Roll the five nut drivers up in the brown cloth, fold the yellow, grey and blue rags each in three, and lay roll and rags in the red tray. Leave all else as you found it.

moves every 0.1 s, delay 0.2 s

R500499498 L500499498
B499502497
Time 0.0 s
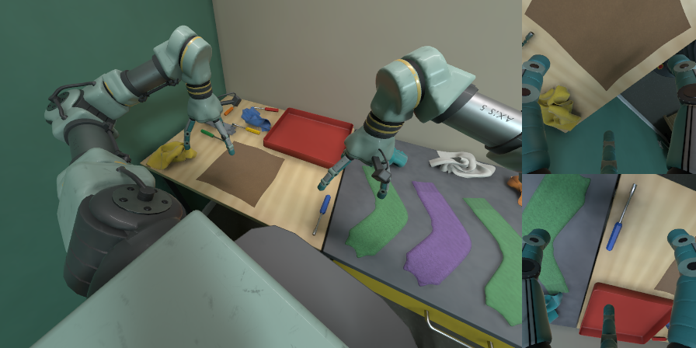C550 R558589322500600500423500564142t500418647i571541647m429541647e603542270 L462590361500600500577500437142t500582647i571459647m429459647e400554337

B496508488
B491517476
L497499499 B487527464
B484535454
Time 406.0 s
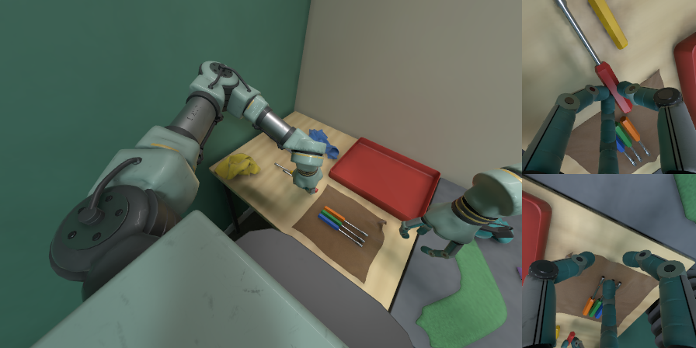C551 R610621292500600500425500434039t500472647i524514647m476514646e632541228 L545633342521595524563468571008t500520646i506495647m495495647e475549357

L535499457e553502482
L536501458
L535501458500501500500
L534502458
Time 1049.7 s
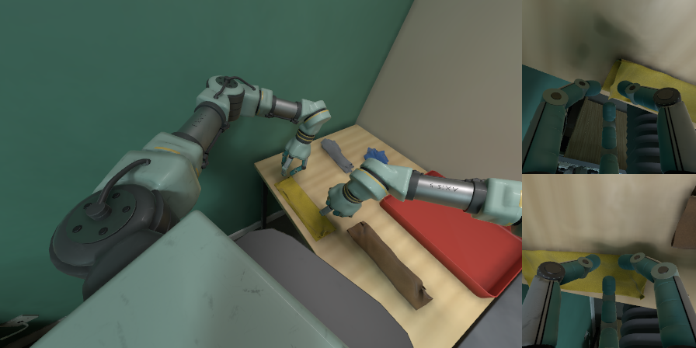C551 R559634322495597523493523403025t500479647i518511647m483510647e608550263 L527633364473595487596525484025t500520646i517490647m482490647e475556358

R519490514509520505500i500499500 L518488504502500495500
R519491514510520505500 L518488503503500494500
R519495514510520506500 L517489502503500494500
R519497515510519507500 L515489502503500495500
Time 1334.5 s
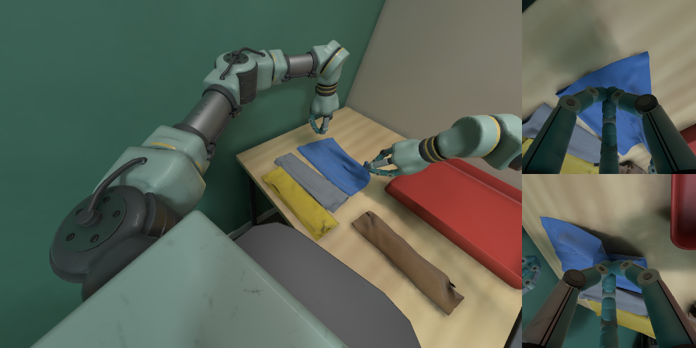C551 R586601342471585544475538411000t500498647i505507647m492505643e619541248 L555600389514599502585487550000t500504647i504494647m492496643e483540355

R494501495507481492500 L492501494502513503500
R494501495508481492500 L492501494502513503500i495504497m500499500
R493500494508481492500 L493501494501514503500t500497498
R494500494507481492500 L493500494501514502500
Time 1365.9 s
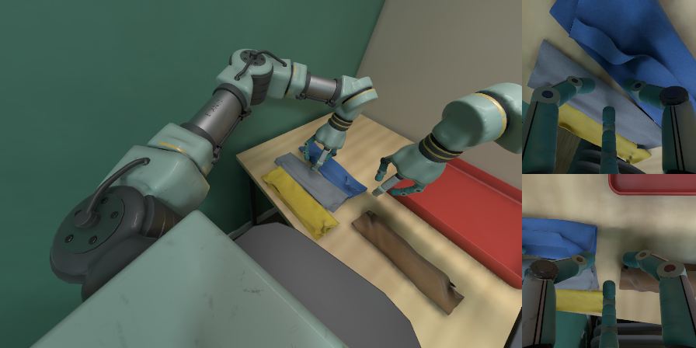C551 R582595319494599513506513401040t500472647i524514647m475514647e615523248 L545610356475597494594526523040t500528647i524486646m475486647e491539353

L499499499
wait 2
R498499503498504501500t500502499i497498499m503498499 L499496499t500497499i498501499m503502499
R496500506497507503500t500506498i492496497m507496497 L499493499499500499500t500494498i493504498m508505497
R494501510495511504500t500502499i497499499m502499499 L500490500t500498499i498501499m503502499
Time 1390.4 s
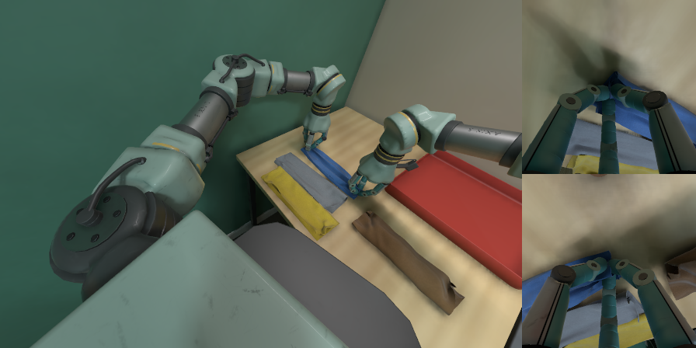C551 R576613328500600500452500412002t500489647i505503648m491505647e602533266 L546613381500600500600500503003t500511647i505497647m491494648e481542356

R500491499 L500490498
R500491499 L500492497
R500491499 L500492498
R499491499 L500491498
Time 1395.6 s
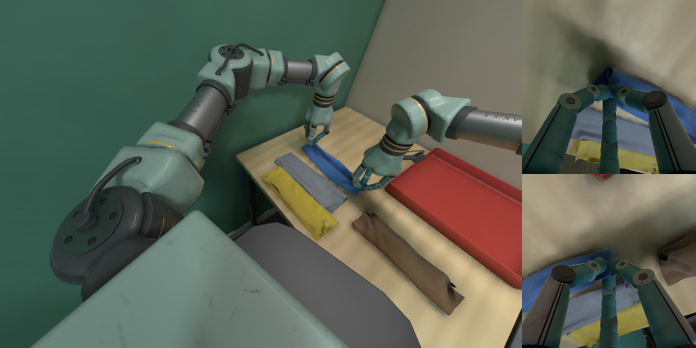C551 R576606328500600500452500412002t500489647i505503648m491505647e602528265 L546606380500600500600500503002t500511647i506497647m491496648e480538356

hold
hold
hold
hold
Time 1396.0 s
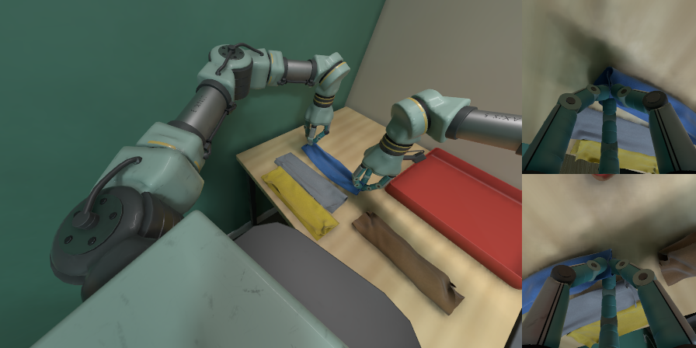C551 R576606328500600500452500412002t500489647i505503648m491505647e602528265 L546606380500600500600500503002t500511647i506497647m491496647e480538356

hold
hold
hold
hold
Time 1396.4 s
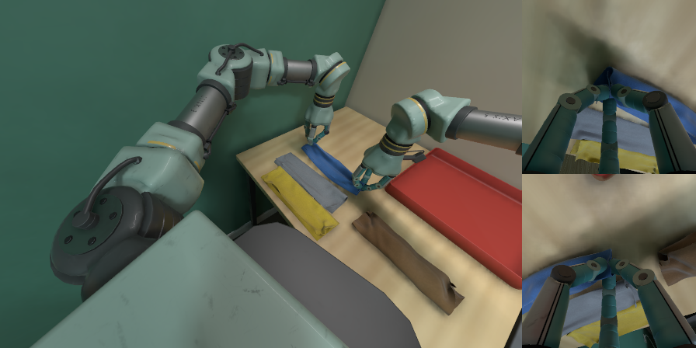C551 R576606328500600500452500412002t500489647i505503648m491505647e602528265 L546606380500600500600500503002t500511647i506496647m491496648e480538356

hold
hold
hold
hold
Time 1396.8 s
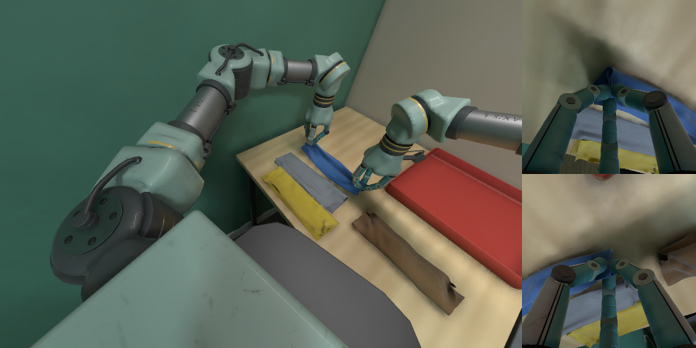C551 R576606328500600500452500412002t500489647i505503648m491505647e602528265 L546606380500600500600500503002t500511647i506496647m491496647e480538356

hold
hold
hold
hold
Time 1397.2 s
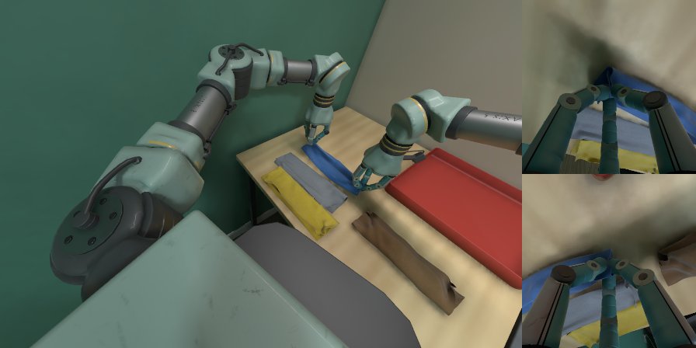C551 R576606328500600500452500412002t500489647i505503648m491505647e602528265 L546606380500600500600500503002t500511647i506496647m491496647e480538356

hold
hold
hold
hold
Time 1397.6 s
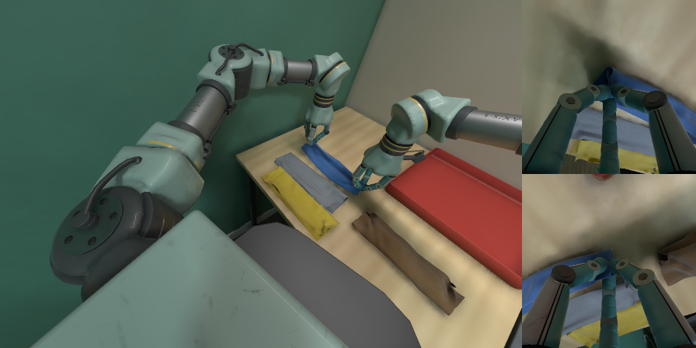C551 R576606328500600500452500412002t500489647i505503648m491505647e602528265 L546606380500600500600500503002t500511647i506496647m491496647e480538356

hold
hold
hold
hold
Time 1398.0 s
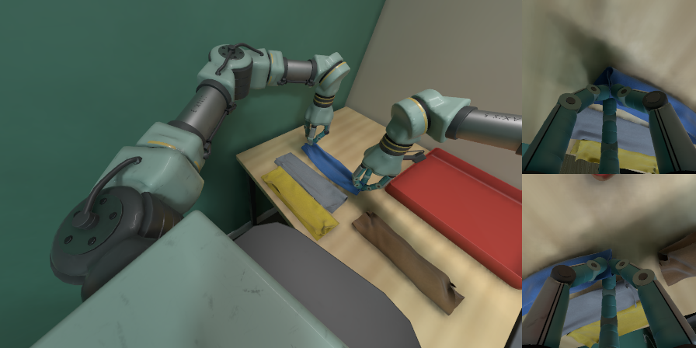C551 R576606328500600500452500412002t500489647i505503648m491505647e602528265 L546606380500600500600500503002t500511647i506497647m491496647e480538356

hold
hold
hold
hold
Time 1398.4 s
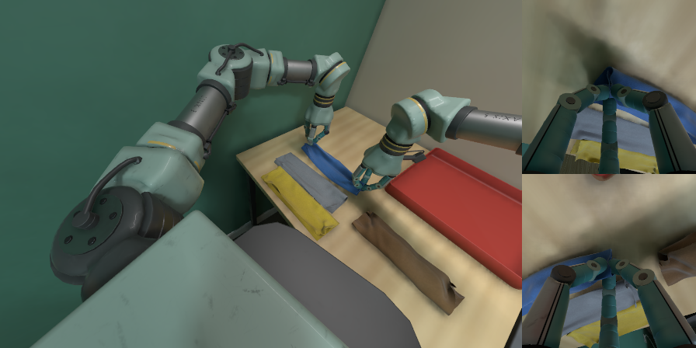C551 R576606328500600500452500412002t500489647i505503648m491505647e602528265 L546606380500600500600500503002t500511647i506497647m491496647e480538356

hold
hold
hold
hold
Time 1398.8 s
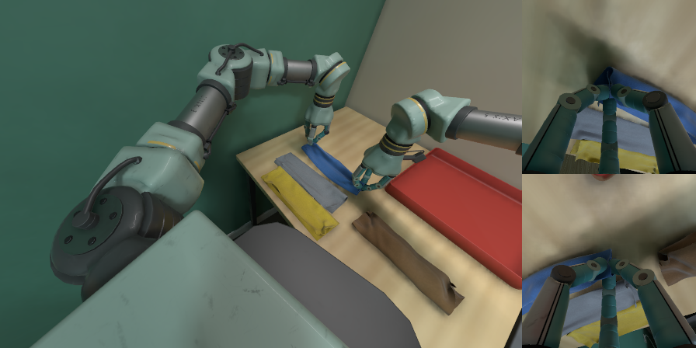C551 R576606328500600500452500412002t500489647i505503648m491505647e602528265 L546606380500600500600500503002t500511647i506497647m491496647e480538356

hold
hold
hold
hold
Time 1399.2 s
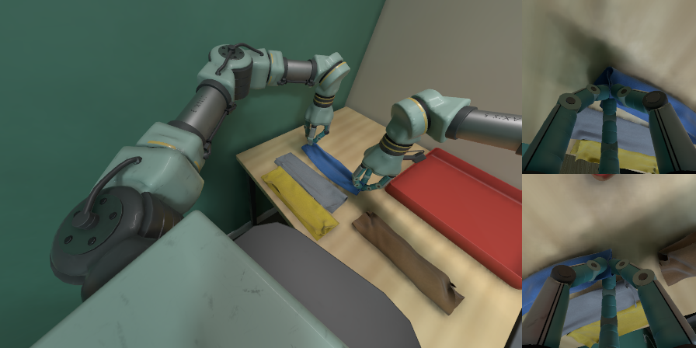C551 R576606328500600500452500412002t500489647i505503648m491505647e602528265 L546606380500600500600500503002t500511647i506497647m491496647e480538356

hold
hold
hold
hold
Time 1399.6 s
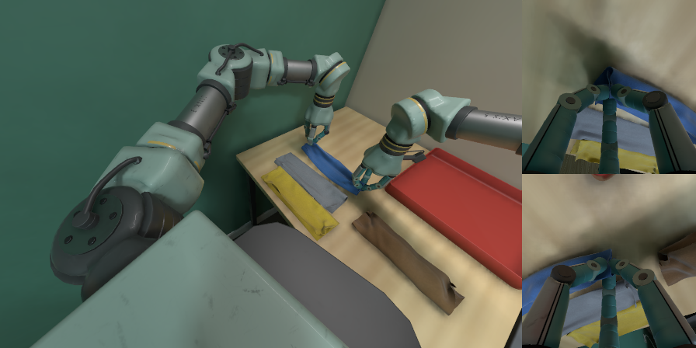C551 R576606328500600500452500412002t500489647i505503648m491505647e602528265 L546606380500600500600500503002t500511647i506497647m491496647e480538356

hold
Li483510488
hold
hold
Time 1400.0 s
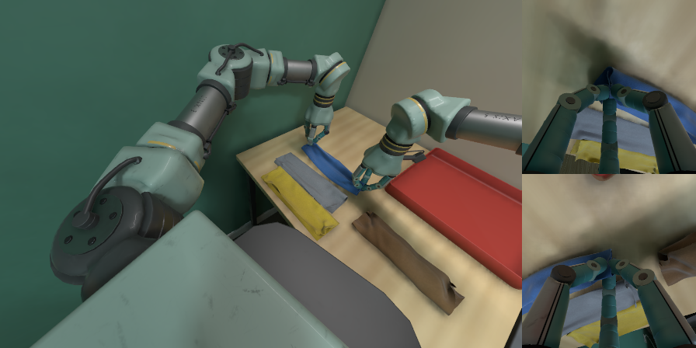C551 R576606328500600500452500412002t500489647i505503648m491505647e602528265 L546606380500600500600500503002t500511647i506497647m491496647e480538356

hold
hold
hold
hold
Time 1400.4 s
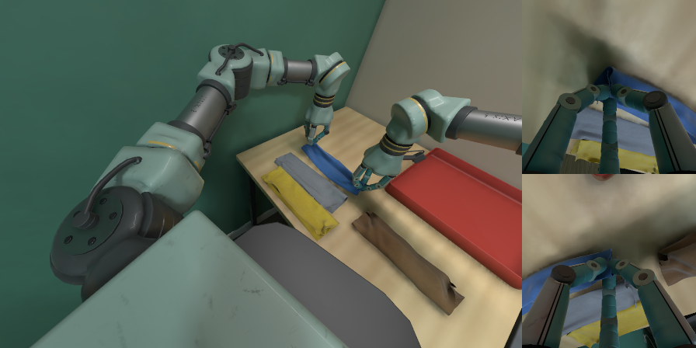C551 R576606328500600500452500412002t500489647i505503648m491505647e602528265 L546606380500600500600500503002t500511647i506496647m491496647e480538356

hold
hold
hold
hold
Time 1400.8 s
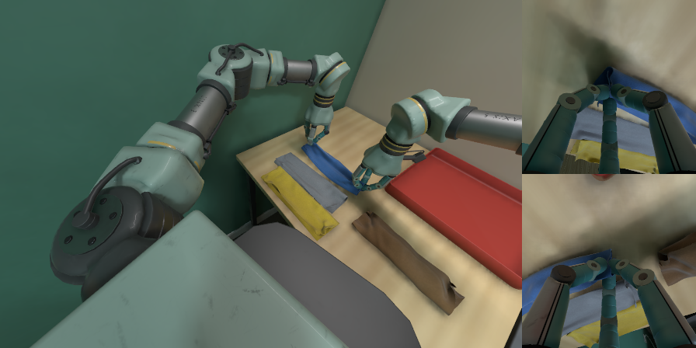C551 R576606328500600500452500412002t500489647i505503648m491505647e602528265 L546606380500600500600500503002t500511647i506496647m491496647e480538356

hold
hold
hold
hold
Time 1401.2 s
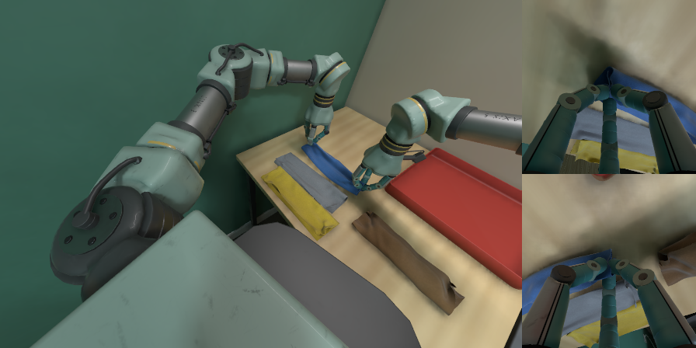C551 R576606328500600500452500412002t500489647i505503648m491505647e602528265 L546606380500600500600500503002t500511647i506496647m491496647e480538356

hold
hold
hold
hold
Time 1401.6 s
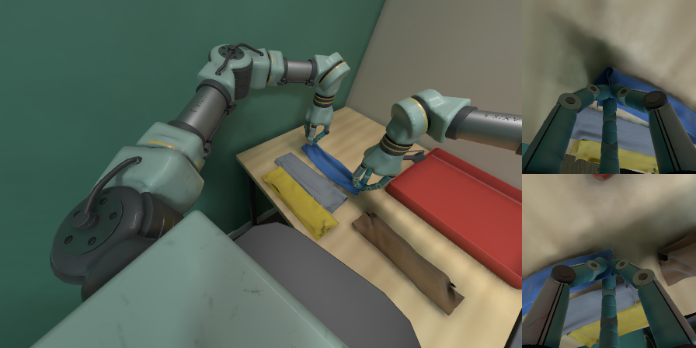C551 R576606328500600500452500412002t500489647i505503648m491505647e602528265 L546606380500600500600500503002t500511647i506496647m491496647e480538356

hold
hold
hold
hold
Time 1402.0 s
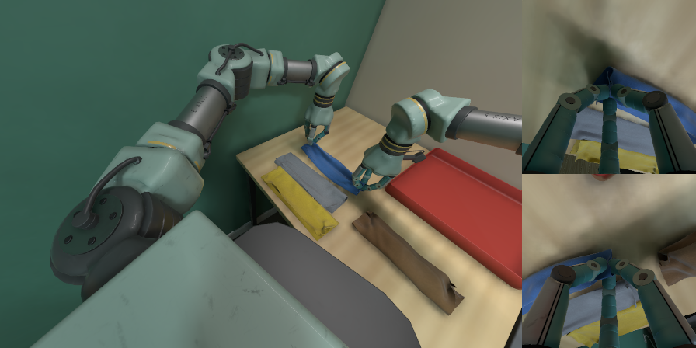C551 R576606328500600500452500412002t500489647i505503648m491505647e602528265 L546606380500600500600500503002t500511647i506496647m491496647e480538356

hold
hold
hold
hold
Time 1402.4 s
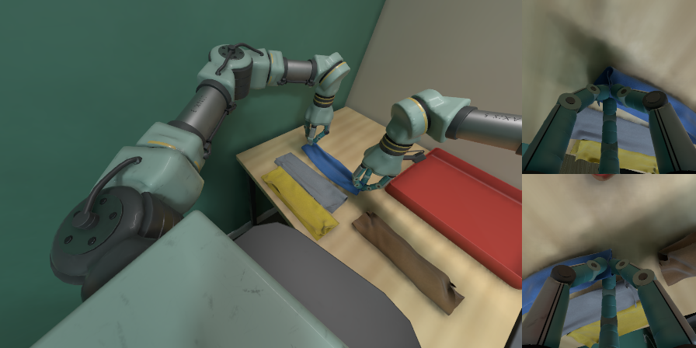C551 R576606328500600500452500412002t500489647i505503648m491505647e602528265 L546606380500600500600500503002t500511647i506496647m491496647e480538356

hold
hold
hold
hold
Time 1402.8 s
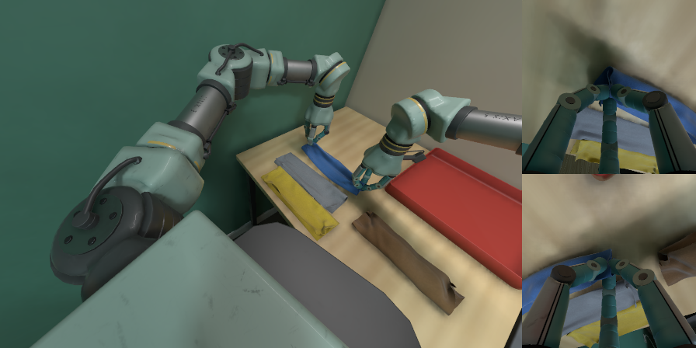C551 R576606328500600500452500412002t500489647i505503648m491505647e602528265 L546606380500600500600500503002t500511647i506496647m491496647e480538356

hold
hold
hold
hold
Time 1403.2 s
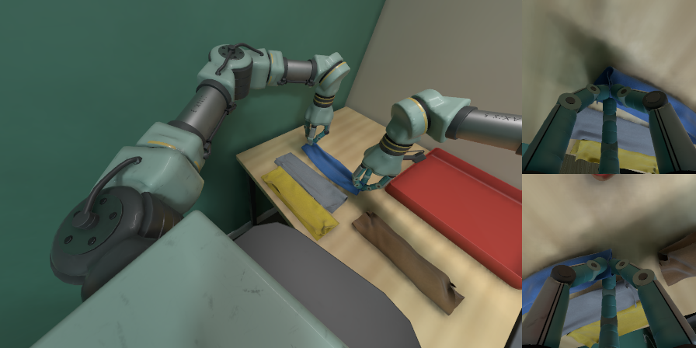C551 R576606328500600500452500412002t500489647i505503648m491505647e602528265 L546606380500600500600500503002t500511647i506496647m491496647e480538356

hold
hold
hold
hold
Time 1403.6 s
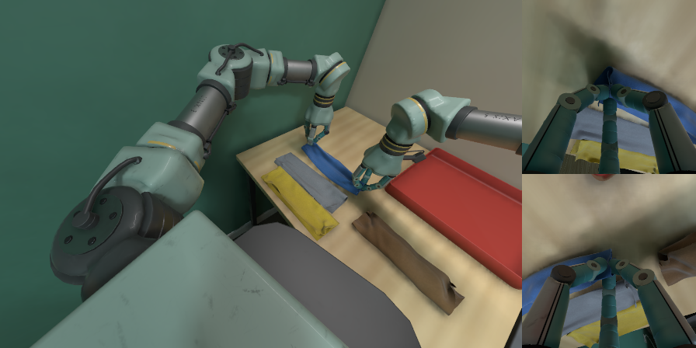C551 R576606328500600500452500412002t500489647i505503648m491505647e602528265 L546606380500600500600500503002t500511647i506496647m491496647e480538356

hold
R500496499 L500496498
R500493499 L500494498
R500490499 L500490498
R500488498 L499488498
R500486498 L499485499
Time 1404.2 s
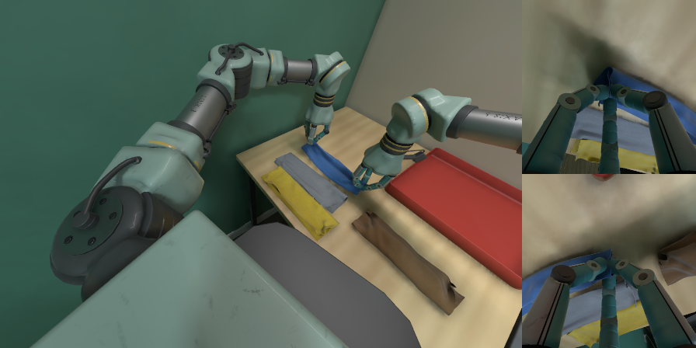C551 R576605328500600500452500412002t500489647i505503648m491505647e602528265 L546605380500600500600500503002t500510647i506496647m491496647e480537356

R500485498 L499484499
R500484498 L500483499
R500483498 L500483498
R500482498 L500483498
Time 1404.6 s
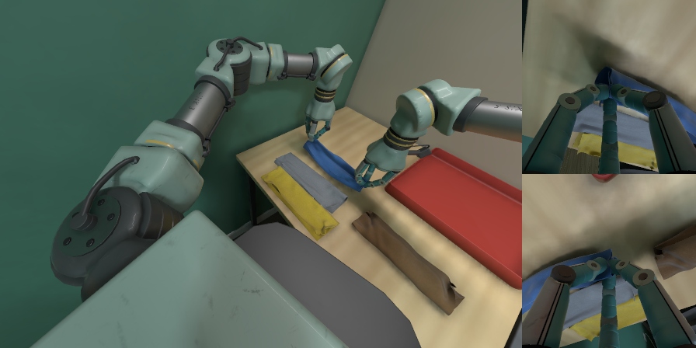C551 R576601328500600500452500412002t500489647i505503648m491505647e601525264 L546601380500600500600500503002t500510647i506496647m491496647e479535355

R500483498 L500483498
R500483498 L500483498
R500483499 L500482499
R500483498 L499483499
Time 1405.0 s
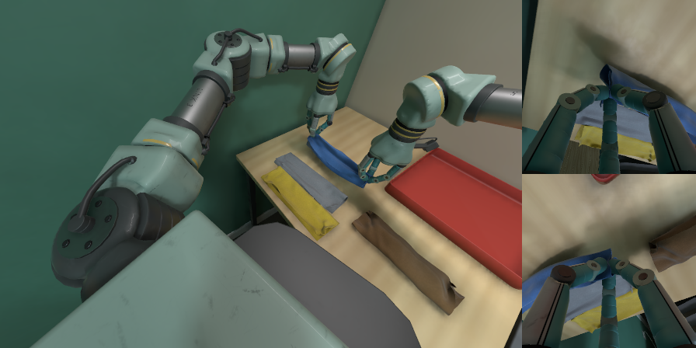C551 R576595328500600500452500412002t500489647i505503648m491505647e601521263 L546595380500600500600500503002t500510647i506496647m491496647e480531355

R500484498 L499484499
R500486498 L499485498
R500488499 L500487498
R500490498 L500490498
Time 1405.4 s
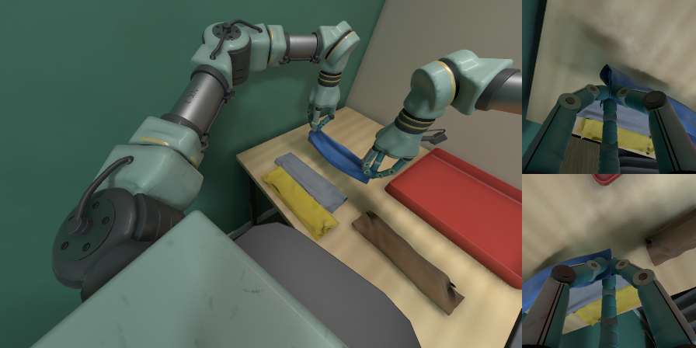C551 R576590328500600500452500412002t500489647i505503648m491505647e600518262 L546590380500600500600500503002t500510647i506496647m491496647e480528354

R500492498 L500492499
hold
hold
hold
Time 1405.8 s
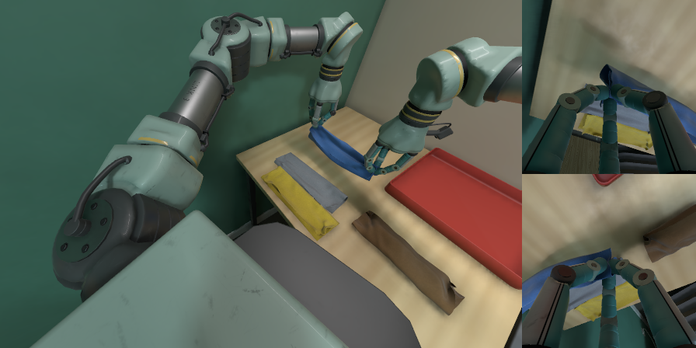C551 R576586328500600500452500412002t500489647i505503648m491505647e600516262 L546586380500600500600500503002t500510647i506496647m491496647e480526353

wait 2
B500497495
B498490482
B495479464
B493470448
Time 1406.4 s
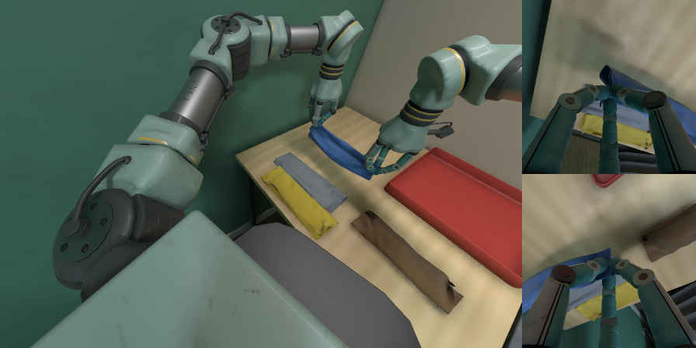C551 R577586327500600500452500412002t500489647i505503648m491505647e600516261 L547586380500600500600500503002t500510647i506496647m491496647e480526353

B492463437
B491461434
B491463438
B493470449
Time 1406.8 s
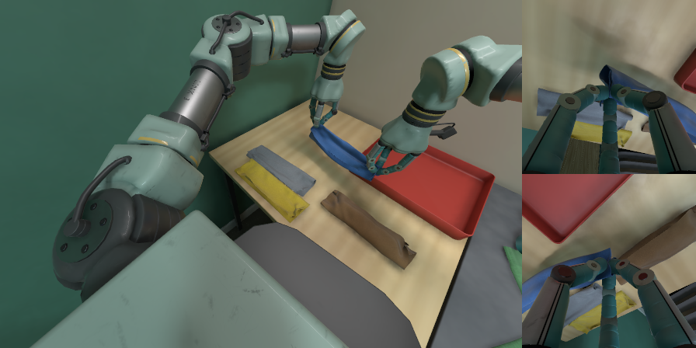C551 R585586320500600500449500414002t500489647i505503648m491505647e604516257 L557586373500600500600500500002t500510647i506496647m491497647e485526350

B496480464
hold
hold
hold
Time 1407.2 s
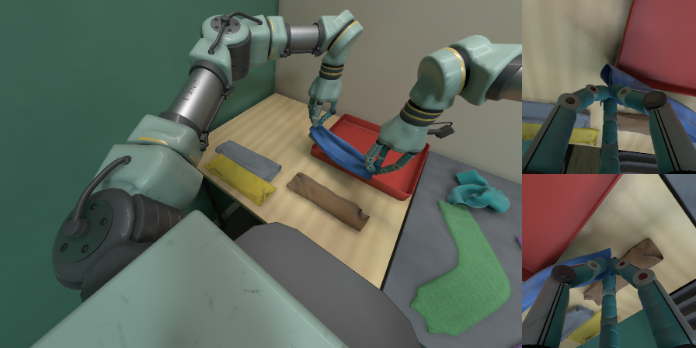C550 R580589333499600501452500412002t500489647i505503648m491505647e602519268 L550588385499600501600501503002t500510647i506496647m491497647e482529360

hold
hold
hold
hold
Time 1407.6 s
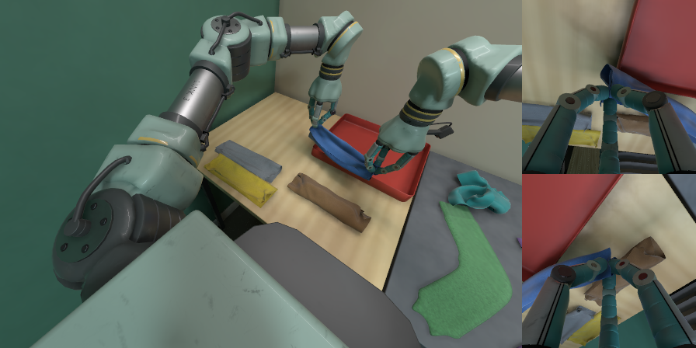C550 R576585326500600500452500413002t500489647i505503648m491505647e599515259 L545585379500600500600500503002t500510647i506496647m491497647e480525352

hold
R499499500
hold
hold
